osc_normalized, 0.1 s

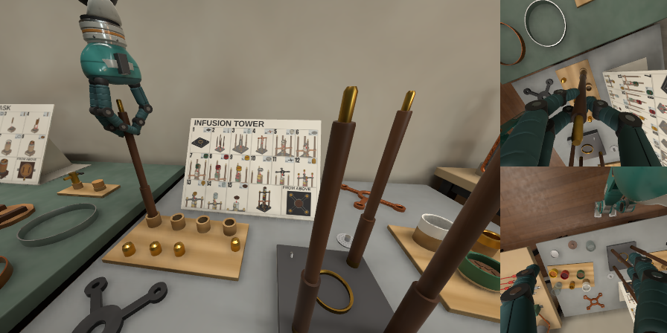R 250 -303 1164, 0 -1 -100, 0 100 -1, 126, tips 0 -75 146, 12 74 147, -12 74 147. L 475 367 1009, 0 1 -100, 97 -25 0, 0, tips 0 9 144, 12 -14 147, -12 0 142. Base. Head 15 23. Camera 197 25 1074, 89 24 -39, 27 -96 0

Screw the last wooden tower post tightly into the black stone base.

[0.000, 0.000, 0.000, 0.000, 0.000, 0.000, -1.00, 0.000, 0.000, 0.000, 0.000, 0.000, 0.000, 0.000, 0.000, 0.000, 0.000, 0.000, 0.000, 0.000, 0.000, 0.000, 1.00, 0.000, 0.012, 0.007, 0.000, -0.013, 0.006, 0.000, 0.000, 0.000, 0.000, 0.000, 0.000, 0.000, 0.000]
